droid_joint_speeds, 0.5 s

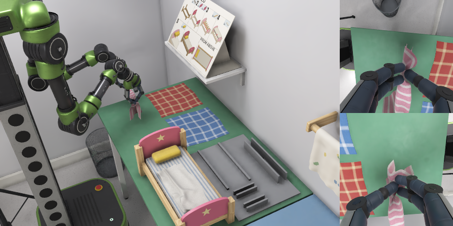R joints -38 -2 112 -24 -78 -144, 436 0 136, 0 0 -100, -100 0 0, 0, tips 0 -6 142, 12 6 145, -12 7 144. L joints -11 -15 125 -8 -70 -168, 422 168 137, 0 0 -100, 100 1 0, 0, tips 0 22 143, 12 6 144, -12 7 143. Torso joints 678. Base. Camera 22 -1592 1292, 28 74 -61, 91 -41 -8

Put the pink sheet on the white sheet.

[0.20, 0.17, 0.05, 0.13, -0.14, -0.25, 1.00, 0.000, 0.000, 0.000, 0.000, 0.000, 0.000, 0.000, 0.000, 0.000, -0.07, 0.30, -0.02, -0.04, -0.28, 0.02, 1.00, 0.000, 0.000, 0.000, 0.000, 0.000, 0.000, 0.000, 0.000, 0.000, 0.000, 0.000, 0.000, 0.000]
